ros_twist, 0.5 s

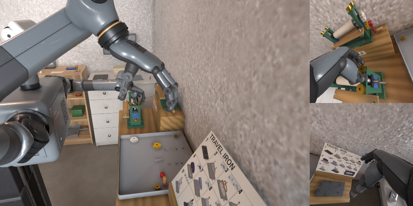R 412 -331 590, 0 0 -100, 91 -42 0, 96, tips 17 -13 122, 29 106 123, 6 107 125, -18 107 121. L 500 455 195, -1 -1 -100, -92 -39 1, 29, tips 17 -24 123, 26 -70 125, 6 -70 125, -13 -40 66. Base. Camera 339 -730 775, 20 88 -44, 97 -22 1

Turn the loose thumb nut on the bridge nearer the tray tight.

right_twist: {linear: {x: 0.000, y: 0.000, z: 0.000}, angular: {x: 0.00, y: 0.00, z: 0.00}}
right_gripper: {position: 0.096}
right_thumb: {thumb_x: 0.000, thumb_y: 0.000, thumb_z: 0.000}
right_index: {index_x: 0.000, index_y: 0.000, index_z: 0.000}
right_middle: {middle_x: 0.000, middle_y: 0.000, middle_z: 0.000}
right_ring: {ring_x: 0.000, ring_y: 0.000, ring_z: 0.000}
left_twist: {linear: {x: 0.001, y: -0.001, z: 0.002}, angular: {x: 0.01, y: -0.01, z: 0.99}}
left_gripper: {position: 0.005}
left_thumb: {thumb_x: 0.000, thumb_y: -0.012, thumb_z: 0.000}
left_index: {index_x: -0.002, index_y: 0.017, index_z: 0.000}
left_middle: {middle_x: 0.000, middle_y: 0.018, middle_z: 0.000}
left_ring: {ring_x: 0.000, ring_y: 0.000, ring_z: 0.000}
cmd_vel: {linear: {x: 0.000, y: 0.000}, angular: {z: -0.002}}
